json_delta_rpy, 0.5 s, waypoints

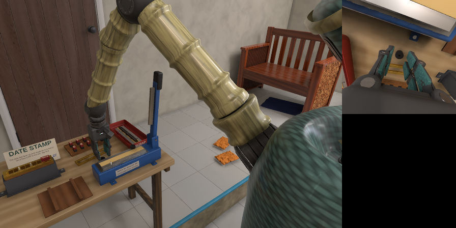R 567 -650 50, 2 -4 -100, 89 46 0, 35. Base. Camera 415 259 695, -16 -87 -46, -98 18 0

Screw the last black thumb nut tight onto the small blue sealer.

{"arm": {"position": {"x": 2.0, "y": -1.5, "z": -30.4}, "rotation": {"roll": 1.8, "pitch": 1.9, "yaw": 0.0}}}
